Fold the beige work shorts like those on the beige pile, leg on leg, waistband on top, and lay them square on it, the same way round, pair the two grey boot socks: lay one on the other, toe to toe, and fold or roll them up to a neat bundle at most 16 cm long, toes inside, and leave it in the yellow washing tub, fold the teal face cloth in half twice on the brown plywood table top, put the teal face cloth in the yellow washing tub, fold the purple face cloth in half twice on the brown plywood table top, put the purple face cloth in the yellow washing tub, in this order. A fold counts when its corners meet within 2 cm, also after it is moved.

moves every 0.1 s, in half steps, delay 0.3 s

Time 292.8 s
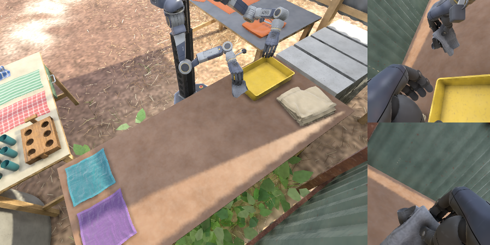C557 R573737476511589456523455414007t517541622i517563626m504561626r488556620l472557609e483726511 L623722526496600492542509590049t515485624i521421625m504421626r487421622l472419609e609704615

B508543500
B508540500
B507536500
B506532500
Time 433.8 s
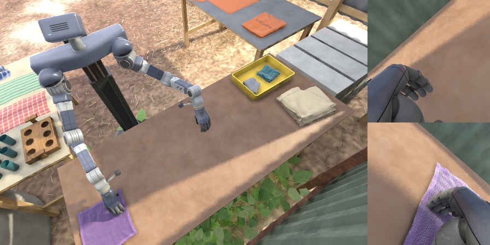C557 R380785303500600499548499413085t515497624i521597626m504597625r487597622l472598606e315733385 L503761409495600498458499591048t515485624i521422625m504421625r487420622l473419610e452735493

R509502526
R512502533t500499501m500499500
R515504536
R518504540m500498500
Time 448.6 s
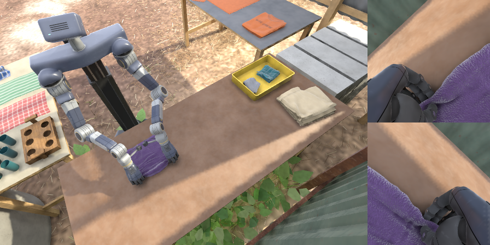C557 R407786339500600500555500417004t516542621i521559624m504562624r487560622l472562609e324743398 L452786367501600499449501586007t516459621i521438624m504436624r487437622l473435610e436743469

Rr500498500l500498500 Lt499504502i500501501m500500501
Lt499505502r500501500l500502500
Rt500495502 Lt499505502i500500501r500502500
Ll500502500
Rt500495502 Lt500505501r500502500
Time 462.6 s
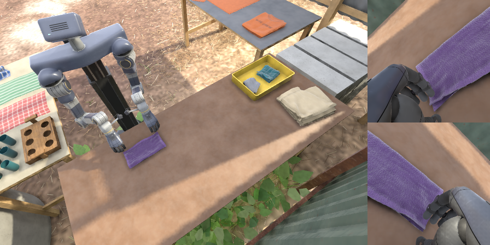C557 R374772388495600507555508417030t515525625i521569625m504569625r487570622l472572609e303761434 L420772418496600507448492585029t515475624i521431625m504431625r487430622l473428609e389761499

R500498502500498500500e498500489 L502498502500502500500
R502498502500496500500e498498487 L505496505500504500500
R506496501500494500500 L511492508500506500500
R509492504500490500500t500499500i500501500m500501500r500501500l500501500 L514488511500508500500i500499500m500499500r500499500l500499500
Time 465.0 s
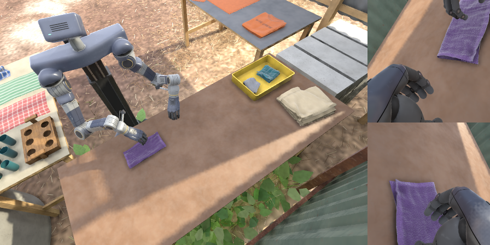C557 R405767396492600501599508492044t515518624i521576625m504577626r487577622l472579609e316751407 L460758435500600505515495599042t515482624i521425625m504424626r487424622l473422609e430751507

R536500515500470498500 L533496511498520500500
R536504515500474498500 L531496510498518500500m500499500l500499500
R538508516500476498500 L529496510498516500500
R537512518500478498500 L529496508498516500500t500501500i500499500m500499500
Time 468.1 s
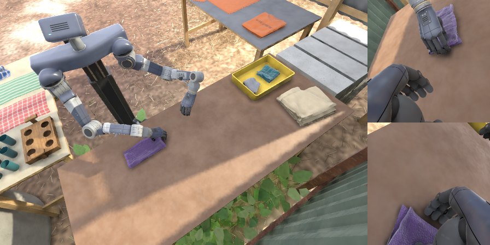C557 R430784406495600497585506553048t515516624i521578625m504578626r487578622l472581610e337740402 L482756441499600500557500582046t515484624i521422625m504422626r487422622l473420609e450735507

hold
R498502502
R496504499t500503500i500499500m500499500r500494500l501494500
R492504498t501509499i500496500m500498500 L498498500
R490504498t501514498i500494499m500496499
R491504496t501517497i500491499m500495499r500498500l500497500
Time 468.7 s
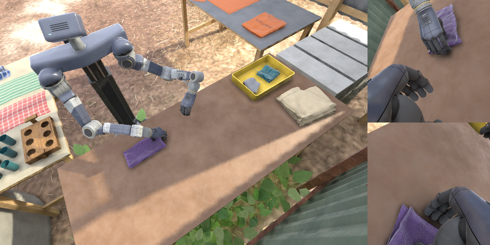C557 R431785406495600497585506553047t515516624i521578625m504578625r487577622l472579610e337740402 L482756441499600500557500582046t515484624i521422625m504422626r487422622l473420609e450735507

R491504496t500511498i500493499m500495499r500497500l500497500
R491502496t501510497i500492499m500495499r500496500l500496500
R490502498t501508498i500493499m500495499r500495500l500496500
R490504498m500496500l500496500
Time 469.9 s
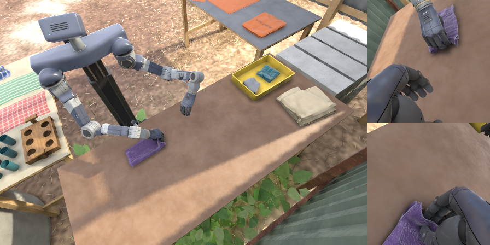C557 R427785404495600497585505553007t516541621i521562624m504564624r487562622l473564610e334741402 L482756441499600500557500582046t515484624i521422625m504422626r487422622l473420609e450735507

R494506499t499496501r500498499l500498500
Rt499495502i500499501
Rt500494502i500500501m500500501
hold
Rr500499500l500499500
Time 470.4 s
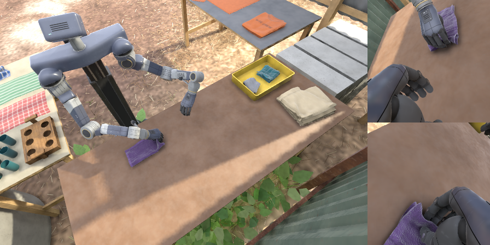C557 R427785404495600497585505553007t516539622i521561624m504562624r487559621l472561610e333742402 L482756441499600500557500582046t515484624i521422625m504422626r487422622l473420609e450735507

Rr500498500
Rt500498501i500499500
R494506499t500502500i500497499m500498499
R493506496t501507498i500495498m501497499
Rt501511497i500493498m501496499l500499500
R494504499t501510497i500493498
R494504499m500497499
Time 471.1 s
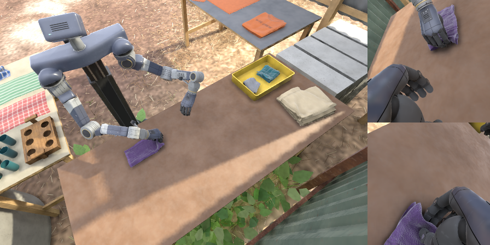C557 R426785403495600497585506553006t516539622i521560624m504561625r487557621l472560610e333742402 L482756441499600500557500582046t515484624i521422625m504422626r487422622l473420609e450735507

R494504499t500509497i500492498m500496499r500499500l500499500
hold
Rr500498500l500499500
Rt501510496i499491497l500499500
Rm500496498l500499500
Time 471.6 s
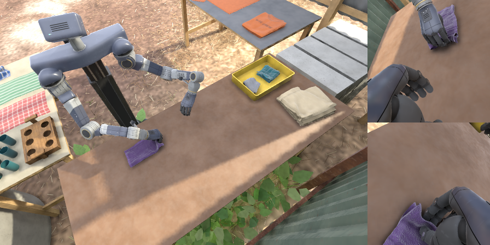C557 R426785403495600497585506553004t516541622i521560625m504559625r487556621l472558610e333742402 L482756441499600500557500582046t515484624i521422625m504422626r487422622l473420609e450735507

hold
hold
Rm500496499
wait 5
R496500499
R496496499
R496488499
R494482499
R492476498l500499500
R492474498
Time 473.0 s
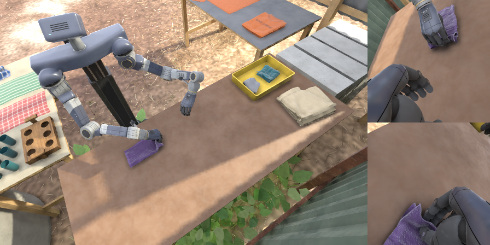C557 R426785403495600497585506553003t516541622i521559625m504559625r487555621l472557609e333742402 L482756441499600500557500582046t515484624i521422625m504422626r487422622l473420609e450735507

R493474496
R491474496
R491476496
R491482496t501511496
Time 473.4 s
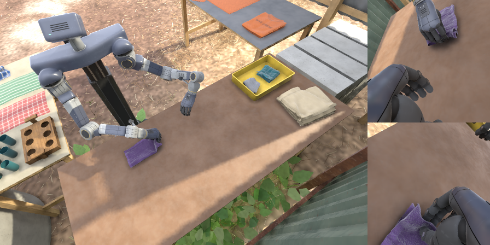C557 R424780402495600497585506553003t516541622i521559625m504559625r487555621l472556609e332741401 L482756441499600500557500582046t515484624i521422625m504422626r487422622l473420609e450735507

R492490498
Rr500499500
hold
hold
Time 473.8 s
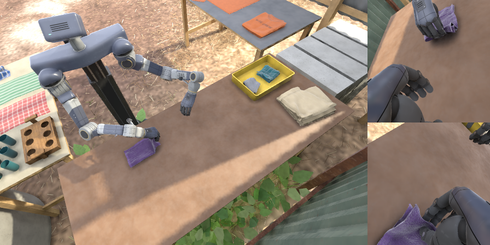C557 R423776402495600497585506553003t516541622i521559625m504559625r487555621l472556609e332741400 L482756441499600500557500582046t515484624i521422625m504422626r487422622l473420609e450735507

R496496499
R494494499
R491492496500500498500
R487492493501500496500
R484488491503500495500
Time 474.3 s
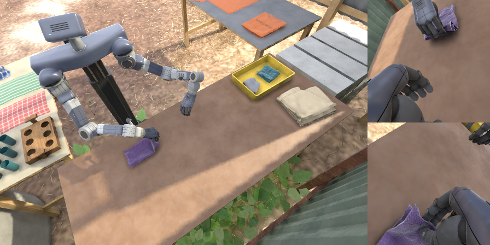C557 R423775401495600497585506553003t516541622i521559625m504559625r487554621l472556609e331741400 L482756441499600500557500582046t515484624i521422625m504422626r487422622l473420609e450735507

R480486490503500495500
R476486487503500495500
R475486485503500495500
R473486484506500493500
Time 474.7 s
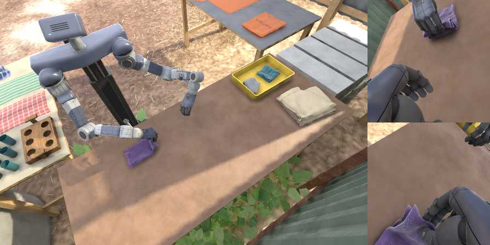C557 R420773400498600498585503553003t516541622i521559625m504559625r487554621l472556609e329742399 L482756441499600500557500582046t515484624i521422625m504422626r487422622l473420609e450735507

R472488486506500493500
R473488484506502493500m500496498
R473488484504502493500
R471490484504500493500
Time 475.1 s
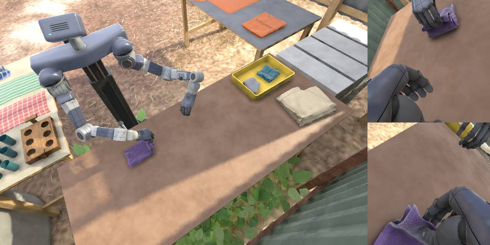C557 R415770396503600502585497553003t516541622i521560625m504559625r487554621l472556609e324744400 L482756441499600500557500582046t515484624i521422625m504422626r487422622l473420609e450735507

R471492484506500493500
R471494484506500493500
R473496484506500491500
R473502484506500491500
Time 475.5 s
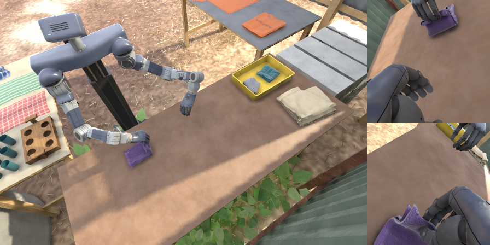C557 R409768392509599505585490552003t516541622i521560625m504559625r487554621l472556609e318747401 L482756441499600500557500582046t515484624i521422625m504422626r487422622l473420609e450735507

R473506484504500493500
R473510484504500493500
R473512484506500493500
R473516484506502493500
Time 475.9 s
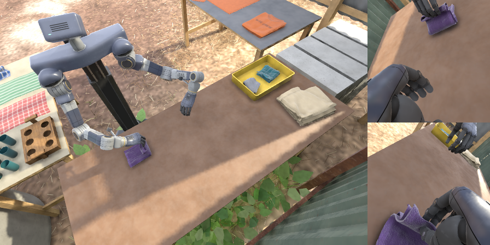C557 R404768389515599509584483551003t516541622i521560625m504559625r487554621l472556609e315749403 L482756441499600500557500582046t515484624i521422625m504422626r487422622l473420609e450735507

R475518485506502493500
R475516485504500493500
R474516487504500493500
R476516487504500493500
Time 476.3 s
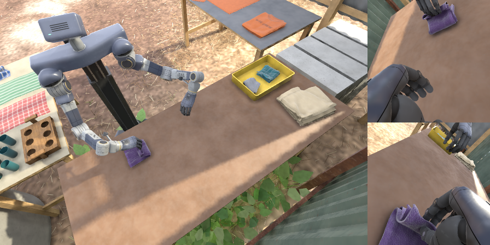C557 R399771386520597512583476550003t516541622i521560625m504559625r487554621l472556609e311751406 L482756441499600500557500582046t515484624i521422625m504422626r487422622l473420609e450735507

R476518487503500495500
R478516487503500495500
R480514490503500495500
R484514491
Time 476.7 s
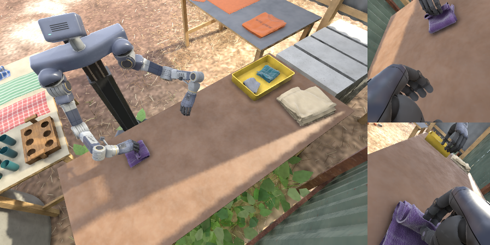C557 R394775383526596515582470549003t516541622i521560625m504559625r487554621l472556609e308753409 L482756441499600500557500582046t515484624i521422625m504422626r487422622l473420609e450735507

R487510493500500498500
R491506496500500498500
R494504499
R496500499
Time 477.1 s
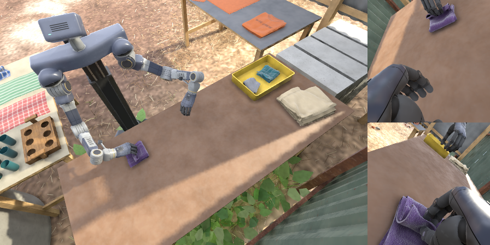C557 R391778380528594517581467548003t516541622i521560625m504559625r487554621l472556609e306754411 L482756441499600500557500582046t515484624i521422625m504422626r487422622l473420609e450735507

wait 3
R498500502
hold
R498500502500500502500
R498500502497500504500
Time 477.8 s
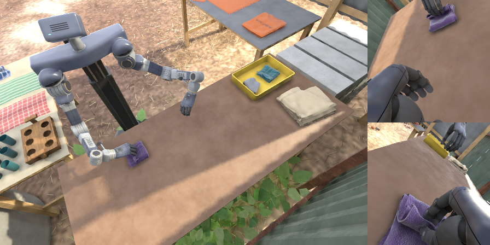C557 R390779380529594517581467548003t516541622i521560625m504559625r487554621l472556609e306754411 L482756441499600500557500582046t515484624i521422625m504422626r487422622l473420609e450735507

R498500502497500505500
R500502502497502505500
R500502502496502507500
R497500504494500507500
R498500502494500507500e496494489
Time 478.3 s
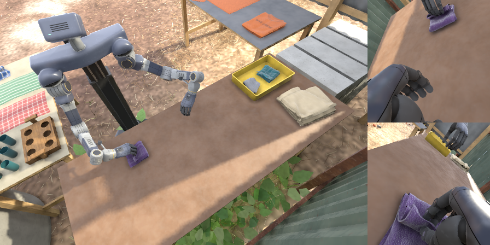C557 R390780380526595515582470548003t516541622i521560625m504559625r487554621l472556609e306754411 L482756441499600500557500582046t515484624i521422625m504422626r487422622l473420609e450735507

R498500502497500505500t501509497i500492498
R496500501497500505500t500507498i500493498m500497499
R496498499497500505500t500506498
R496498499497500505500t500503499i500495498m500498499r500501500l500502500
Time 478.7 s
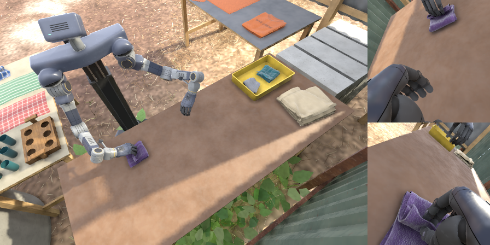C557 R390780380521597512584476549003t516541622i521560625m504559625r487554621l472556609e306753409 L482756441499600500557500582046t515484624i521422625m504422626r487422622l473420609e450735507

R496498499497500505500t499495501i500500499m500502500r500506500l500506500
R496500499497500505500t499491502i500503500m500504500r500509500l500508500
R494500499497500505500t499490501i500504500m500504500l500507500
R494498499497500505500t500492501i500504501m500504500r500505500l500505500
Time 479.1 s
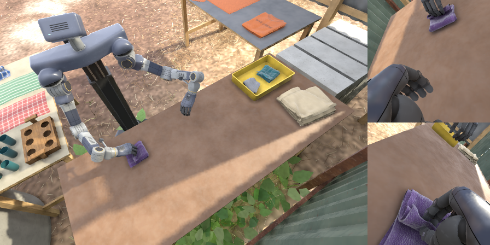C557 R390780380516598510585481549004t516540623i521559625m504559625r487555621l472557609e306753408 L482756441499600500557500582046t515484624i521422625m504422626r487422622l473420609e450735507

R494498499495500505500t500496500l500504500
R492500498494500507500
R490500498496500507500t500499500i500501500m500501500r500502500
R489500496496500507500
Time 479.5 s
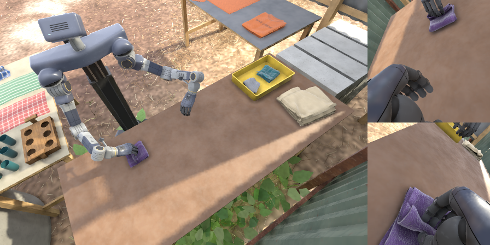C557 R389780379512599507586486550020t515529624i521564625m504564625r487564621l472566610e306752407 L482756441499600500557500582046t515484624i521422625m504422626r487422622l473420609e450735507

R487500495497500505500i500501500m500501500l500501500
R487498493497500505500
R487498493494500507500t500499500i500501500m500501500r500501500
R487500493494500507500
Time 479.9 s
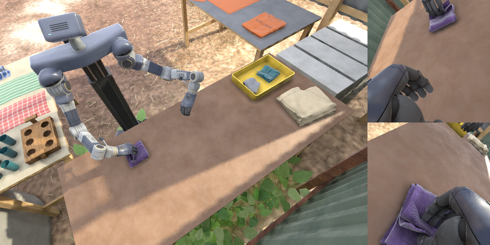C557 R387780378506600504586492550022t515528624i521565626m504565625r487566621l472568610e306752407 L482756441499600500557500582046t515484624i521422625m504422626r487422622l473420609e450735507

R485500495497500505500t500499500i500501500m500501500l500501500
R485500493497500505500
R483498493497500505500t500499500i500501500m500501500r501501500l500501500
R481498492497500505500
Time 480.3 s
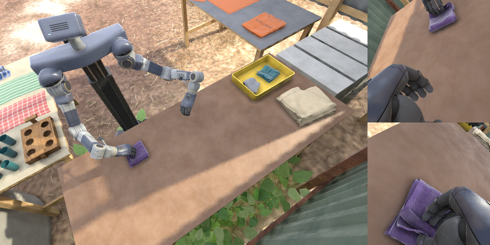C557 R385780377502600501586498550023t515528624i521566626m504566625r487567621l472568610e306751406 L482756441499600500557500582046t515484624i521422625m504422626r487422622l473420609e450735507

R481500492497500505500t500499500i500501500m500501500r500501500l500501500
R482500490497500504500
R482498490497500504500t500499500i500501500r500501500l500501500
R485498493497500505500
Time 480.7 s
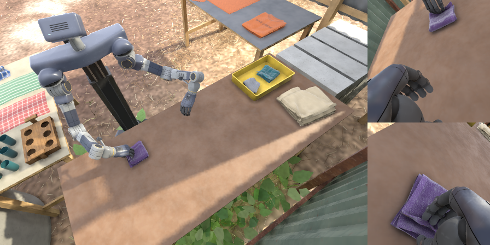C557 R381780375497600498586503550025t515527624i521567626m504567625r488568621l472569609e305751405 L482756441499600500557500582046t515484624i521422625m504422626r487422622l473420609e450735507

R489498496t500498500i500502500m500501500r500501500l500502500
R491494496r500501500
R491490496500500502500t500498500m500502500r500502500l500502500
R492480498
